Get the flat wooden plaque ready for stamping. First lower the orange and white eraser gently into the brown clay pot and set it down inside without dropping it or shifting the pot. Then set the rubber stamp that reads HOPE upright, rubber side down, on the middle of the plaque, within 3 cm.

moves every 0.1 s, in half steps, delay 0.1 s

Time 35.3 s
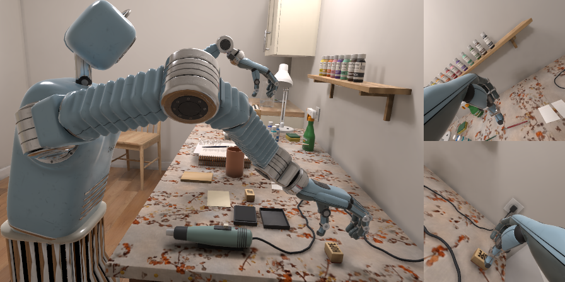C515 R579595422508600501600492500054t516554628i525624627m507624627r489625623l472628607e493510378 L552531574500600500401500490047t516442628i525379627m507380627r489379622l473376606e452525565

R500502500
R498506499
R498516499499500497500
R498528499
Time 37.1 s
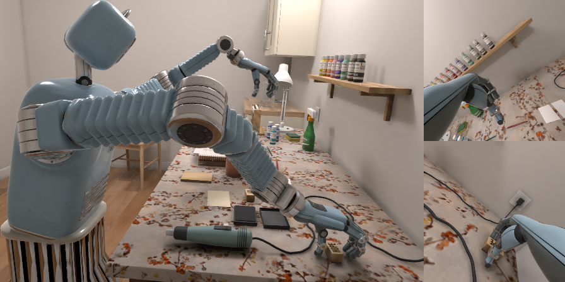C515 R579609422509600500600491501048t516557628i525621627m507622627r489622623l472626607e496520378 L552531574500600500401500490047t516442628i525379627m507380627r489379622l473376606e452525565

Rt500505499i500495500m500495500r500495500l500496500
Rt500505499i500495500m500495500r500495500l500496500
Rt500505499i500495500m500495500r500495500l500496500
Rt500505499i500495500m500495500r500495500l500495500
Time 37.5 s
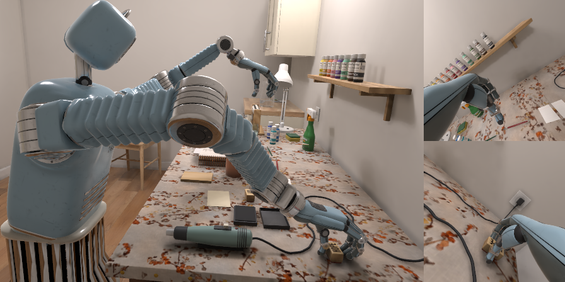C515 R579609422509600500600491501034t517564627i525615627m506616627r489616623l472621606e496520378 L552531574500600500401500490047t516442628i525379627m507380627r489379622l473376606e452525565

Rt499505502i500495500m500495500r500495500l500495500
Ri500500501m500495500r500495500l500495500
Rt500500499i500499500m500499500r500494500l500492500
Rt500504497i500497499m500499499
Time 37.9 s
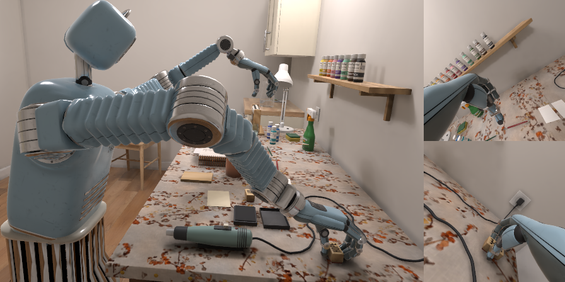C515 R579609422509600500600491501026t516569629i525612628m506611627r489610623l472614606e496520378 L552531574500600500401500490047t516442628i525379627m507380627r489379622l473376606e452525565

Rt501509496i499494498m500498499r500499500
Rt501512497i499493499m500497499r500499500
hold
Ri500492499r500498499
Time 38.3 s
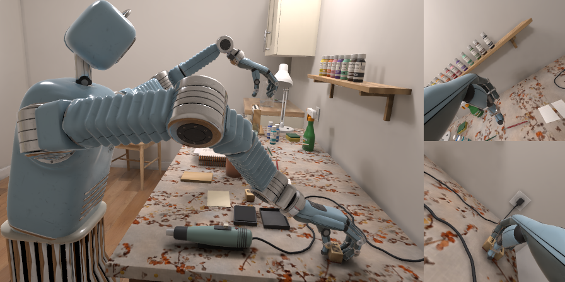C515 R579609422509600500600491501025t516570626i525612627m506611627r489609623l472609606e496520378 L552531574500600500401500490047t516442628i525379627m507380627r489379622l473376606e452525565

hold
Rm500496499
hold
hold
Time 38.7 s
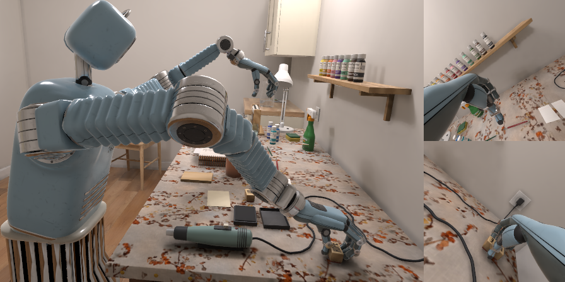C515 R579609422509600500600491501024t517571626i525612628m507611627r489609623l472609606e496520378 L552531574500600500401500490047t516442628i525379627m507380627r489379622l473376606e452525565

R500500500e499510491
Re497526475
Re495540464
Re495548464
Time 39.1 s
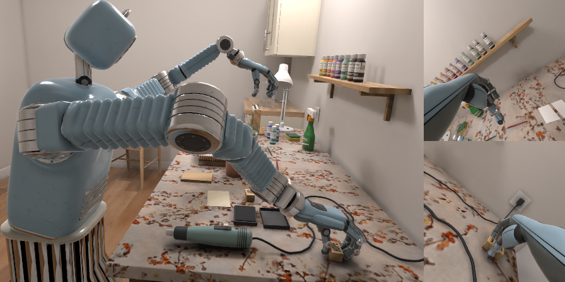C515 R579609422509600500600491501024t517571626i525612628m507611627r489609623l472609606e495525374 L552531574500600500401500490047t516442628i525379627m507380627r489379622l473376606e452525565

Re493550465
Re491552468
Re490554472
R500500500e490556477
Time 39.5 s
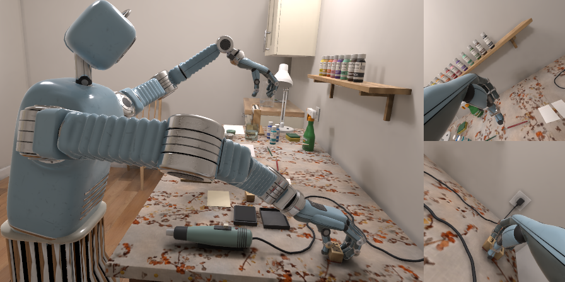C515 R579609422509600500600491500024t517571626i525612628m507611627r489609623l472609606e493536367 L552531574500600500401500490047t516442628i525379627m507380627r489379622l473376606e452525565

R500496500e490546481
R497484501500498500500e493516486
R494466504500496500500e496486490
R490444513501492498500e496466490
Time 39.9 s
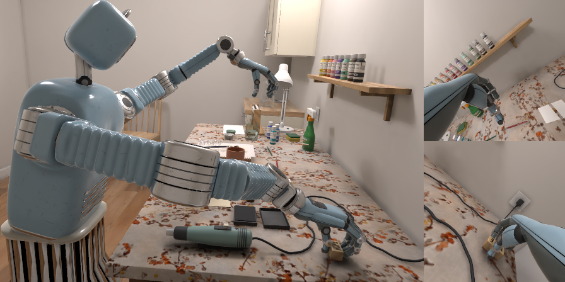C515 R579606422509600500600491501024t517571626i525612628m507611627r489609623l472609606e492542364 L552531573500600500401500490047t516442628i525379627m507380627r489379622l473376606e452525565

R479440530500486500500
R461452553500482500500
R445472573500476500500
R435488586500474500500
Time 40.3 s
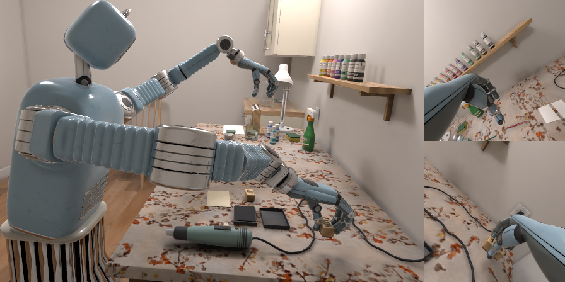C515 R571595433509600501598490515024t517571626i525612628m507611627r489609623l472609606e491534363 L552531574500600500401500490047t516442628i525379627m507380627r489379622l473376606e452525565

R432498594499472502500e510494519
R432500595499472502500e513494527
R430500595502472501500e513498531
R430498595502472501500
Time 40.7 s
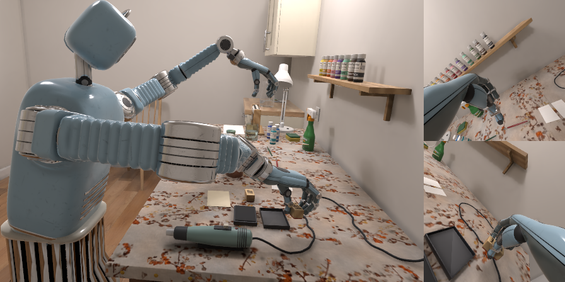C515 R556595454509600503593491535024t517571626i525612628m507611627r489609623l472609606e494534368 L552531574500600500401500490047t516442628i525379627m507380627r489379622l473376606e452525565

R430500593500472500500
R432500594500472500500
R432500595501472503500
R430498593501472503500
